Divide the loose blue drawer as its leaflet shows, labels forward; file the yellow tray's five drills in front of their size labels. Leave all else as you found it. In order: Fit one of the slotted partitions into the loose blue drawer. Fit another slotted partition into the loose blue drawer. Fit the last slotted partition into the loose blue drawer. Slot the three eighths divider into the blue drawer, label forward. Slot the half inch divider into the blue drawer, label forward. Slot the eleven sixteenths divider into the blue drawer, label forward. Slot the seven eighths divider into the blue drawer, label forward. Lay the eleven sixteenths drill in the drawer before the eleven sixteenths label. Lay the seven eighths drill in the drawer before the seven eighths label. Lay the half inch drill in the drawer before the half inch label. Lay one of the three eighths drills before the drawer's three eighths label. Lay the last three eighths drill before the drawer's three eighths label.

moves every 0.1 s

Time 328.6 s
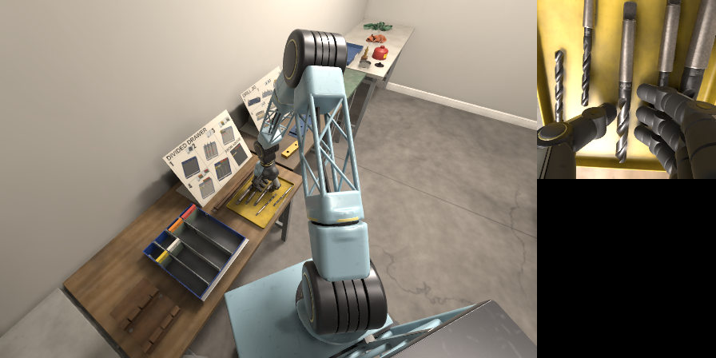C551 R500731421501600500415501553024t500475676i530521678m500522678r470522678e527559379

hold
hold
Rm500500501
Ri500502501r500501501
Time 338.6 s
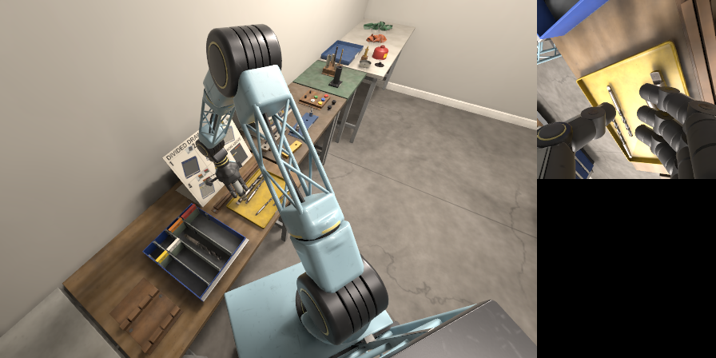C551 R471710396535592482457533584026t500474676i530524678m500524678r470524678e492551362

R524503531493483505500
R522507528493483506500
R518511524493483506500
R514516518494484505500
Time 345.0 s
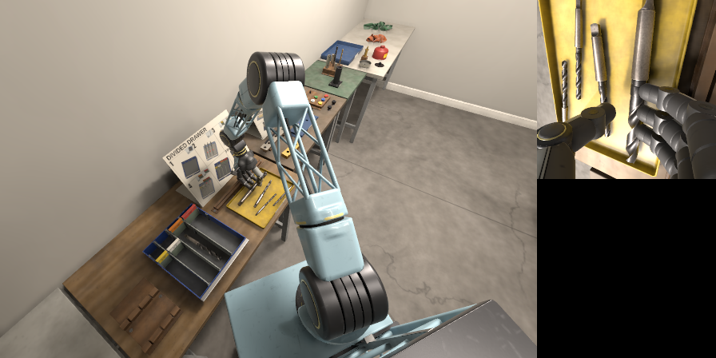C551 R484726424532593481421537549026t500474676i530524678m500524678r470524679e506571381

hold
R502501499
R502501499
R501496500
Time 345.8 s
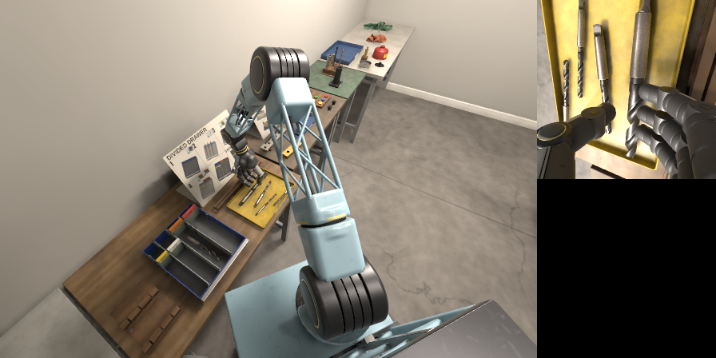C551 R484722424529594482420534549026t500474676i530524678m500524678r470524678e509566380

R503498501508500512500
R503501500508500514500
R504502500508500514500
R504502501507500513500
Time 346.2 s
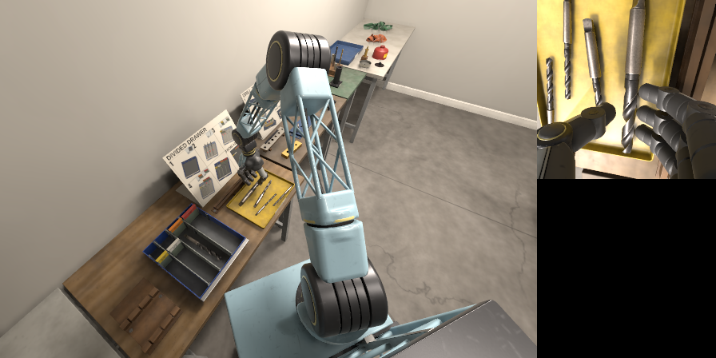C551 R485722425510599495415511552026t500474676i530524678m500524678r470524678e519558377

R502502500506500510500
R501501501
R500500500501500502500
hold
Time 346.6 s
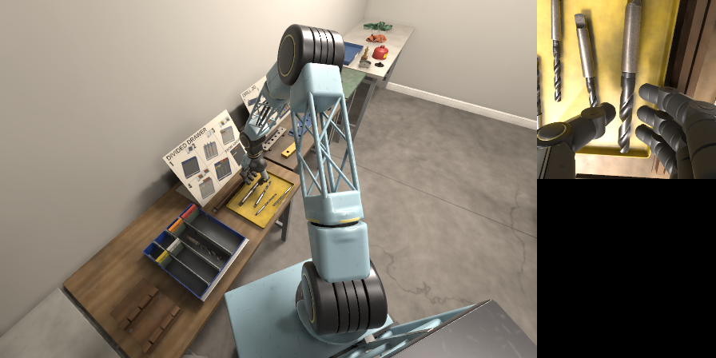C551 R486722425500600500415500552026t500474676i530524678m500524678r470524678e525556376

hold
hold
hold
R500501500
hold
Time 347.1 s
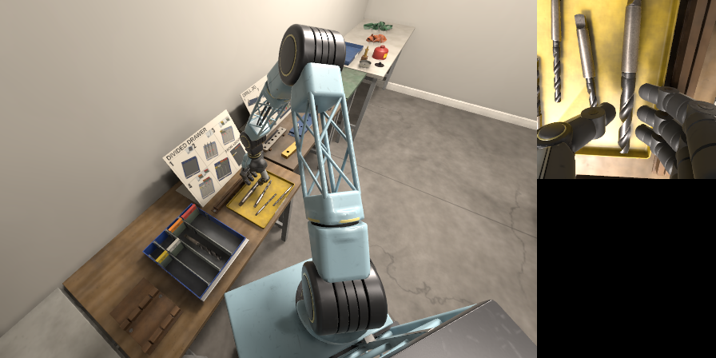C551 R486723425500600500415500552026t500474676i530524678m500524678r470524678e525556376

R500501500
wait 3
Rt500499500i500501500m500501500r500501500
hold
R499505500
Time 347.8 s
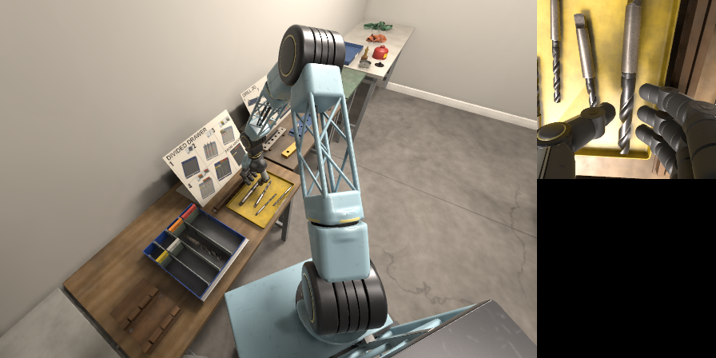C551 R486723425500600500415500552027t500474676i530524678m500524678r470524679e525557377

R497515501
R497521502
R498521501
R500514500
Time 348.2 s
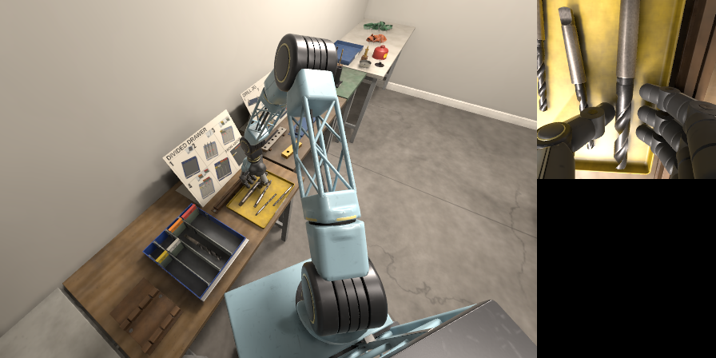C551 R485731426500600500415500552028t500473676i530525678m500525678r470525679e523562380

R501506500
hold
hold
R501503500t500503500i500497500m500497500r500496500
R501502500t500505500i500495500m500495500r500495500
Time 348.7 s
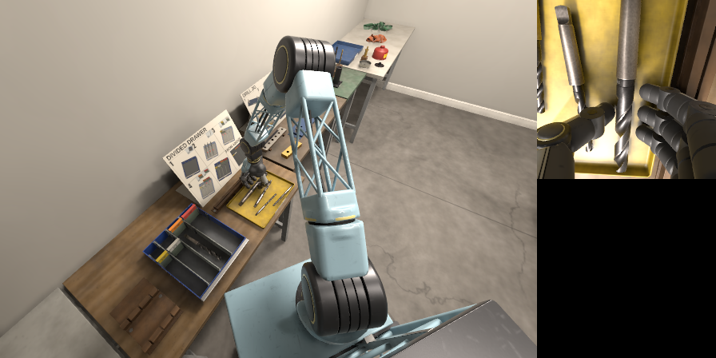C551 R485731426500600500415500552028t500473676i530524678m500524678r470524678e522563380

Rr500495500
R500502500t500502500i500495500m500495500r500495500
Rt500499500i500495500m500495500r500495500
Ri500495500m500495500r500495500
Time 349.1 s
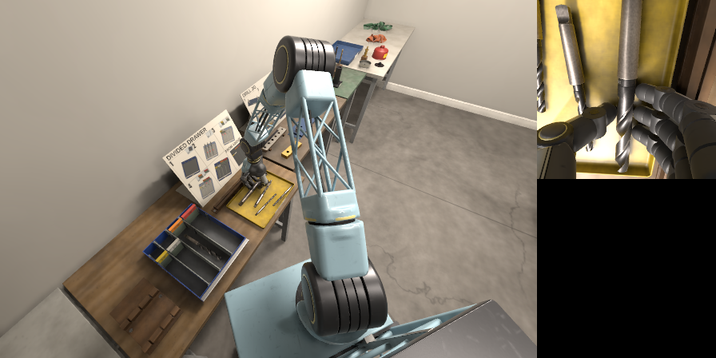C551 R485731426500600500415500552020t500475676i530519678m500519678r470518678e522563380

Ri500499500m500495500r500495500
Rt500506498i500498499m500498499r500498499
R501502499t500516494i500493497m500494497r500494497
Rt500526489i500488495m500489495r500489495
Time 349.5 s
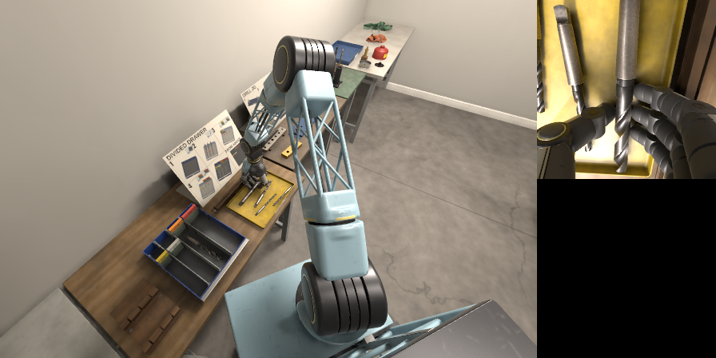C551 R485731426500600500415500552018t500475676i530517678m500516678r470516678e522563380

Rt500528488i500486495m500487495r500487495
hold
R500500499t500526489m500487495r500487495
R500494500
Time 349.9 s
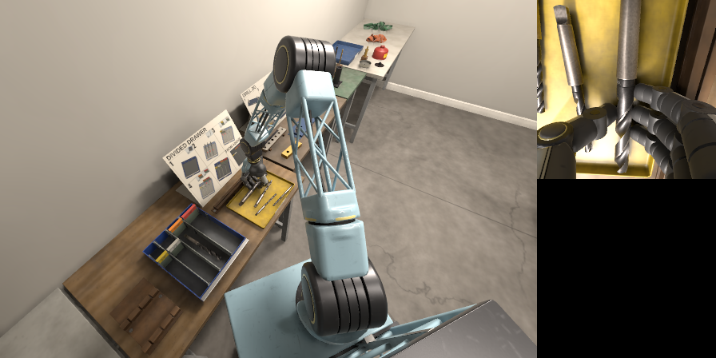C551 R485731426500600500415500552016t500477675i530516678m500516678r470516678e522563380

R500486500t500525489
R500470500
R500455500
R499447499
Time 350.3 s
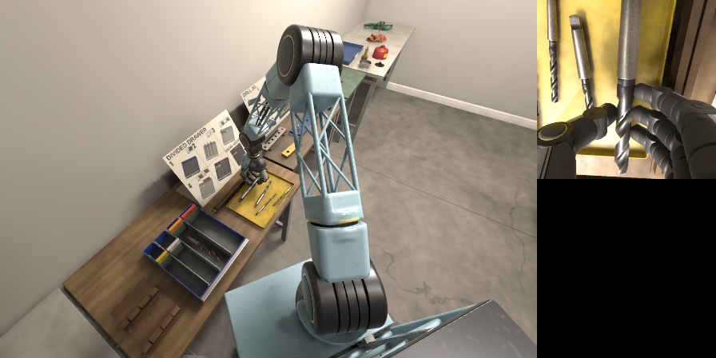C551 R485720426500600501415500552016t500477675i530517678m500516678r470516678e525555375

R497447495499499500500e515469477
R494456489500496500500e512473478
R490467484502491501500e506477479
R488479481503487502500
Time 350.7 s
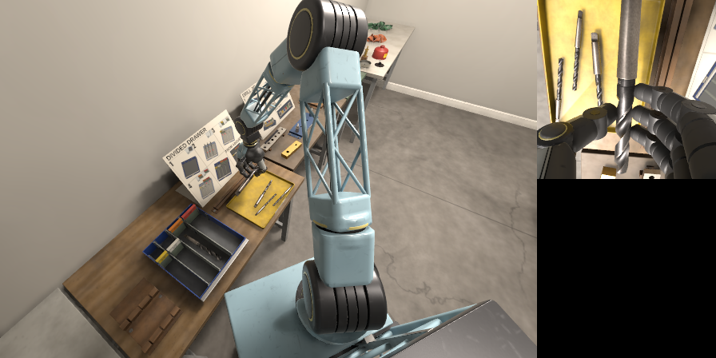C551 R483703422500600502412499548016t500477675i530517678m500516678r470516678e529542365

R487487480503484502500
R487494477503482502500
R485497475503482502500
R483498473503482502500
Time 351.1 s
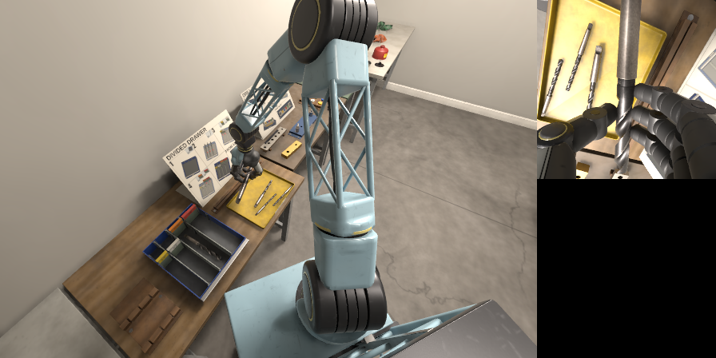C551 R476698412495600507403494522016t500477675i530517678m500516678r470516678e529537359

R483498473504482502500
R484499472504482502500i500485494
R484499472504482502500
R484499473503482502500
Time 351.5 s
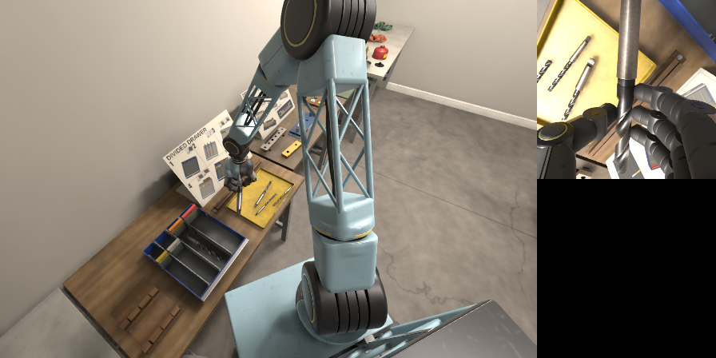C551 R470699401491599511400491497016t500477675i530517678m500516678r470516678e525533354

R483499473503482502500
R484499473504483503500
R483499472504482503500
R484499472504482502500
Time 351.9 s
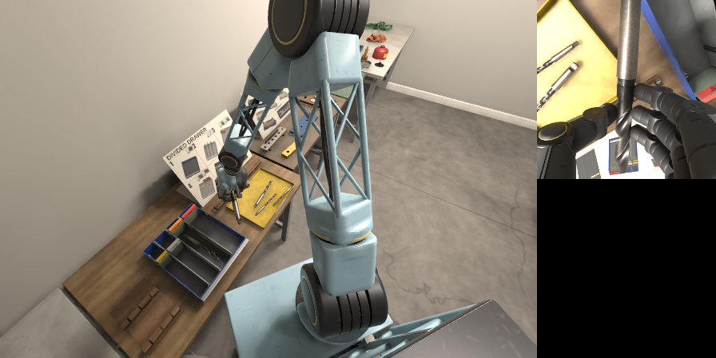C551 R462699389484598514405488470016t500477675i530517678m500516678r470516678e520530349

R484499473503482502500
R484499473503482502500
R485500473504483502500
R484500474504483501500
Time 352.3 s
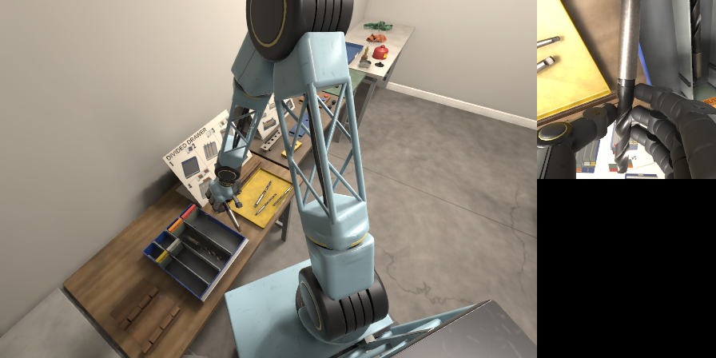C551 R455699378477596514418488444016t500477675i530517678m500516678r470516678e510527342

R484499473503483501500
R486499475503483502500e474496477
R486500474504483502500e470497475
R484500473504483501500e474498478
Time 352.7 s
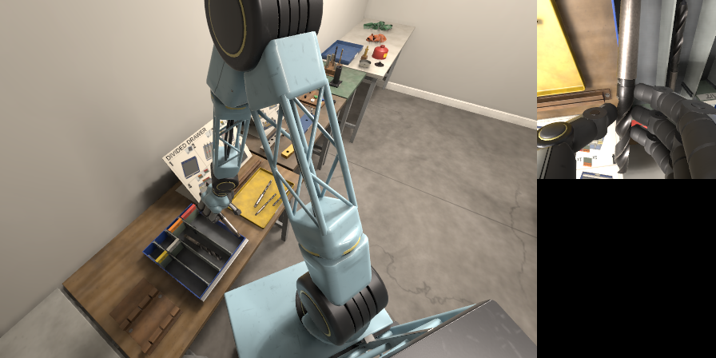C551 R448699367471595513435490425016t500477675i530517678m500516678r470516678e498525332

R488499478503487501500e483499483
R494499488502492501500e492500492
Re499500498
hold
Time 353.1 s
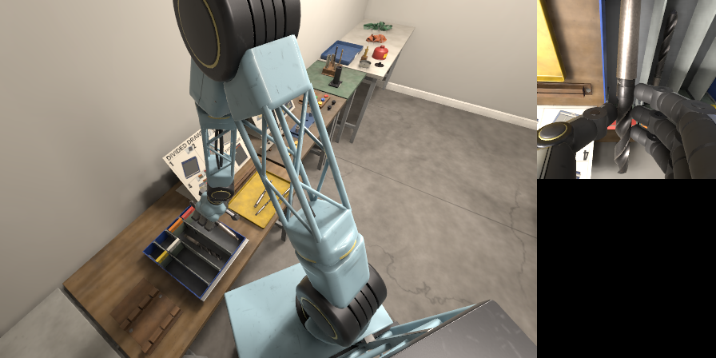C551 R443699359467594512449493414016t500477675i530517678m500516678r470516678e493525328

hold
hold
hold
R498514498e482511503
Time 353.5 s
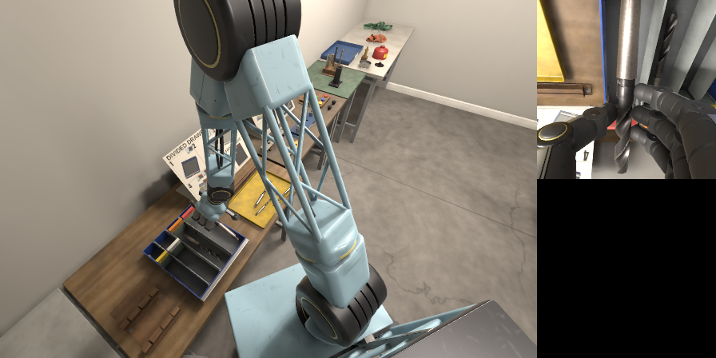C551 R443699359467594512449492415016t500477675i530517678m500516678r470516678e493525328

R497530497e461524505
R497538497e453530506
R500535498e459530506
R502526499e470524505
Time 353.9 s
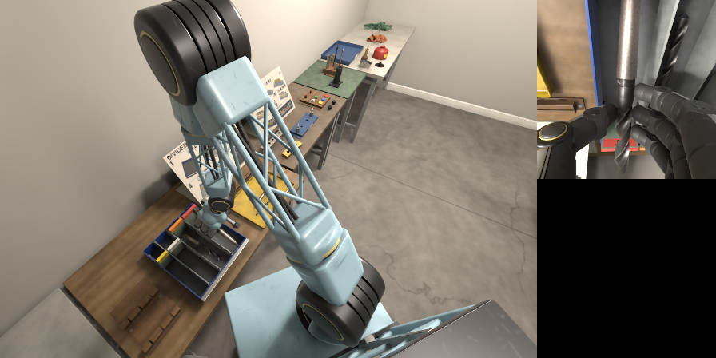C551 R443714359467594512449492415016t500477675i530517678m500516678r470516678e476536331

R501517500e482517504
R500507499
Rt500524490i500484493m500486494
hold
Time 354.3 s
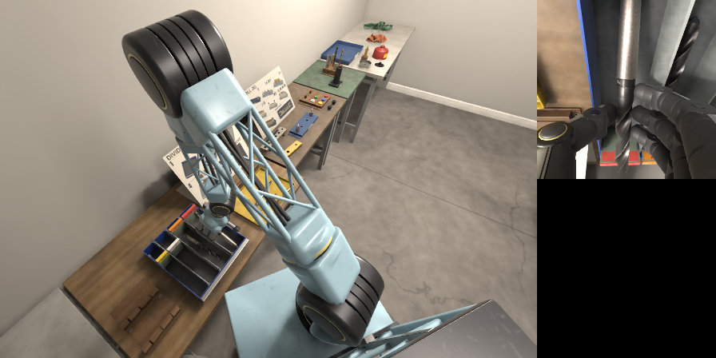C551 R442719358467594512448493415016t500477675i530517678m500516678r470516678e471541332

hold
R500500500t500518493i500488495m500489496r500490496
Rt500506498i500496499m500496499r500496499
Rt500499500i500501500m500501500r500501500
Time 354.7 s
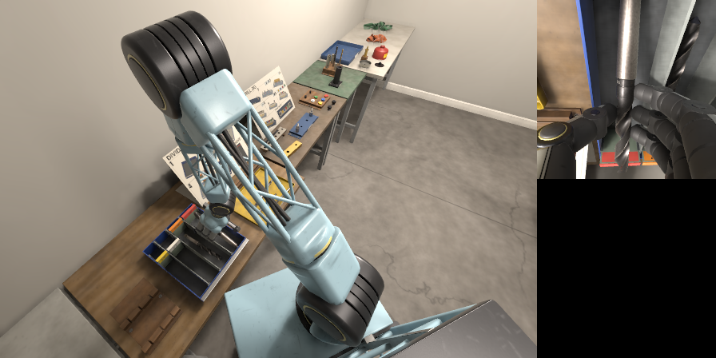C551 R442719359467594512448493415016t500477675i530516678m500516678r470516678e470541332

hold
Ri500501500m500501500r500501500
Rt500497500i500505500m500505500r500505500
Rt500493500i500510500m500509500r500510500
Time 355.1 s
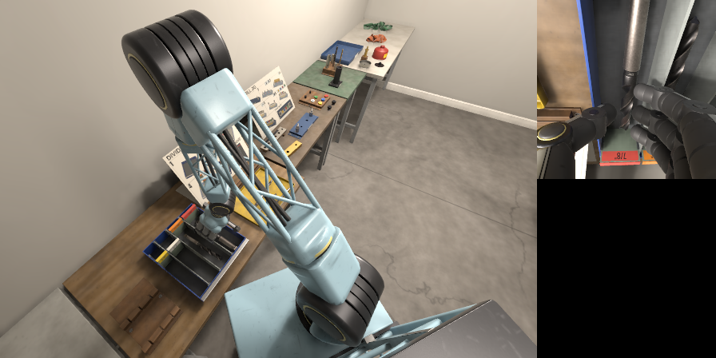C551 R442719359467594512448493415019t500475675i530517678m500517678r470517678e470541332

Rt500494501m500509500
Rt500497500
hold
Rt500501500
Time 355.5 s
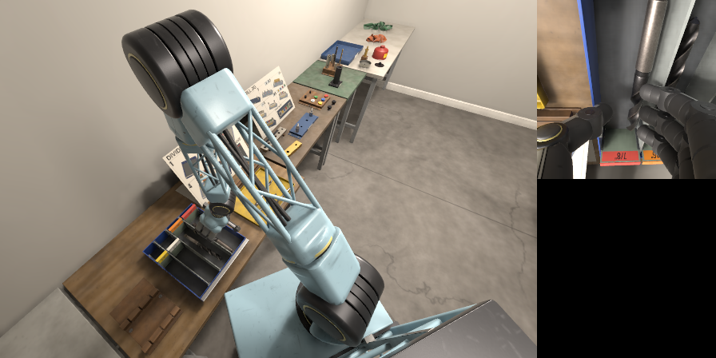C551 R442719359467594512448493415033t500470675i530525678m500527678r470527678e470541332

Ri500503501
Ri500504501
hold
Ri500504501
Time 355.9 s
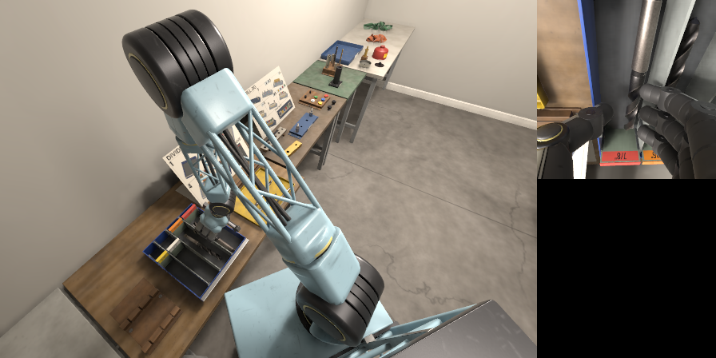C551 R442719359467594512449493415033t500471676i530525678m500527678r470527678e471541332

Ri500505501
hold
R500491500
R500474500i500506501
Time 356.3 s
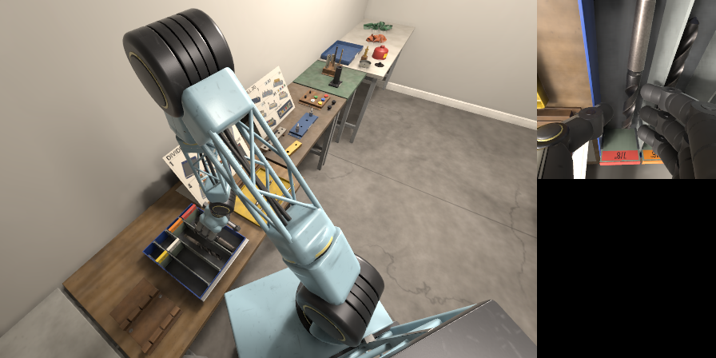C551 R443718358467594512449493415033t500471676i530528678m500527678r470527678e472539332

R501463500i500501500
R501461501i500498500
R499471501
R499487501
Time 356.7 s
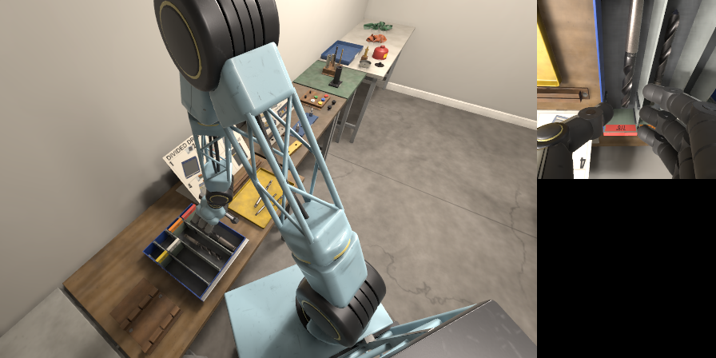C551 R442703359467594512448493415033t500471676i530528678m500527678r470527678e488527328

R500498500
hold
hold
Rt500497502i500505501m500503501r500505502
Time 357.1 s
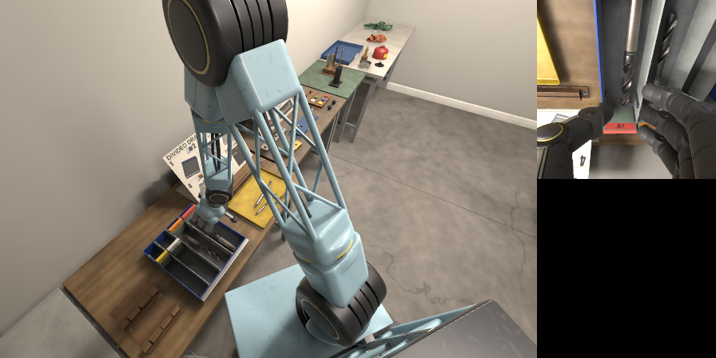C551 R442702359467594512448493415033t500471676i530527678m500527678r470527678e489527328

Rt500483506i500522503m500518505r500521504
Rt500459506i500555502m500541505r500555501
Rt500443500i500582485m500553500r500582485
Rt500451495i500566481m500545495r500567481
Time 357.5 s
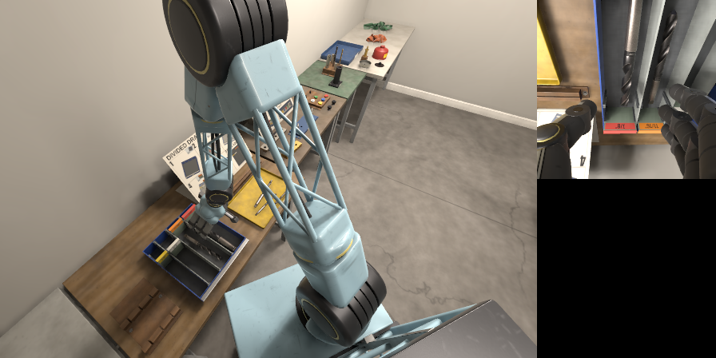C551 R442702358467594512448493415102t500438683i530579682m500563684r470578681e489527328

Rt500468493i500536483m500527494
Rt500486495i500516489r500516489
Ri500513490r500511492
hold
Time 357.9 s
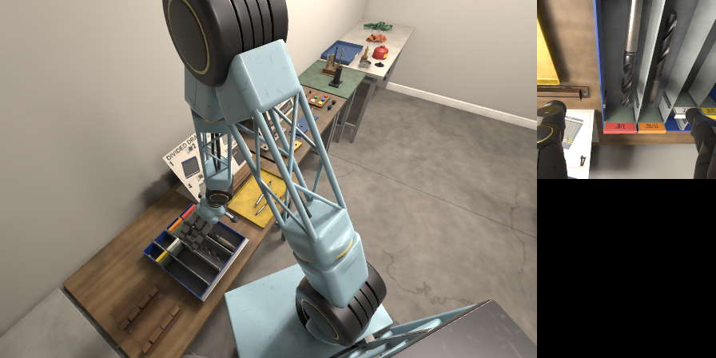C551 R442702358467594512448493415152t500409677i530619662m500589678r470618662e489527328

R506500504500504499500t500502499m500497500r500506495
R515500510499509498500t500506499m500493500
R524499515497513497500t500509500m500490500
R531499519496516496500t500510500m500489500
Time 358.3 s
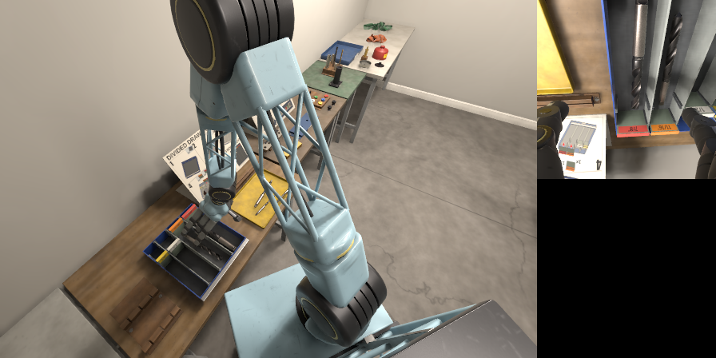C551 R449702362471595514438493422145t500414676i530625657m500583678r470624657e493526330

R533500521496518495500t500510500m500489500
R533501521497518494500t500508500m500490500
R533500521497518494500t500507499m500489499
R533499521497518495500t500506499m500489499
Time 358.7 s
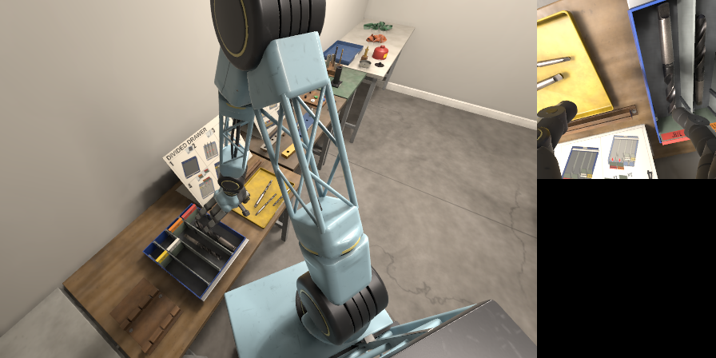C551 R463702372483597515419494442122t500424677i530625657m500569678r470624657e503526337

R534500522496518495500t500507499m500489500
R533501521496518495500t500507500m500489501
R533500521497518495500t500508500m500489501
R533500521497518495500t500509500m500488500
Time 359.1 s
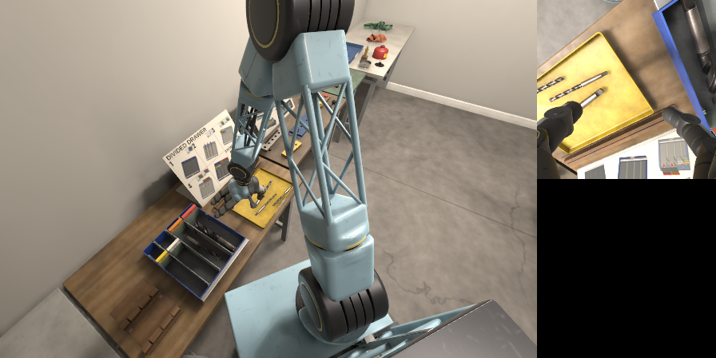C551 R476702380492599513407497463104t500431676i530625657m500558678r470624657e513527342

R533500521496518494500t500509500m500489497
R533500522496518494500t500509500m500489492
R533500522497518495500t500509500m500489487
R533501521497518495500t500510500m500489485
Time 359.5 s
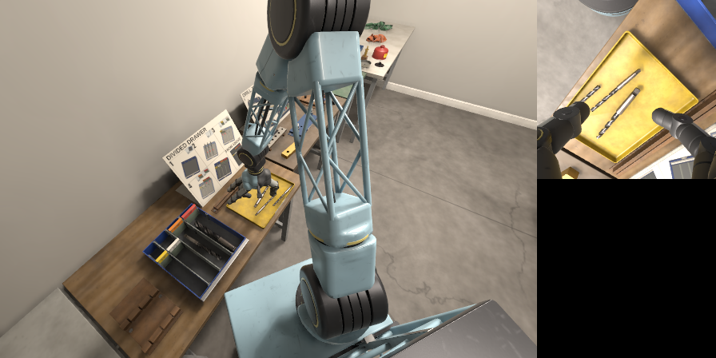C551 R491702389503600508401504490079t500440676i530625657m500543673r470624657e520529348

R531503520497517494500t500509500m500490489
R527506518497517494500t500510496m500490494
R522511515497518495500t500510491m500490498
R519517513496518495500t500511486m500495500
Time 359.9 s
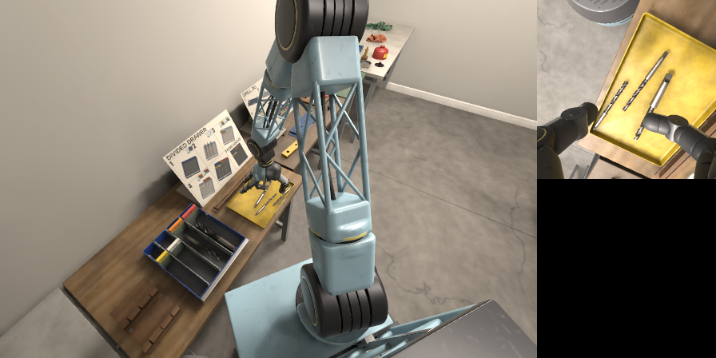C551 R504704397512599501402512517055t500452674i530625657m500530660r470624657e522533354

R514521510497516495500t500511485m500495500
R508523506498514495500t500510489
R503518502499510496500t500509495m500498500
Rt500507499
